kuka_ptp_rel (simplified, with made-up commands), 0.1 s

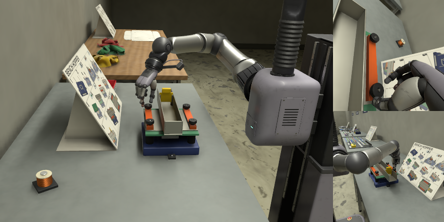R joints 147 72 45 119 -66 -56 -11, 438 -176 121, -1 -2 -100, 66 75 -2, 19, tips 13 17 104, 13 61 105, 5 37 60, -8 34 53. Torso joints 633. Base. Camera 480 878 522, -10 -92 -38, -100 9 4

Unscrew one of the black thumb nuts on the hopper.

PTP_REL {A1 0.10, A2 -1.77, A3 0.66, A4 2.77, A5 -7.78, A6 -3.38, A7 17.27}
GRIP(19.2)
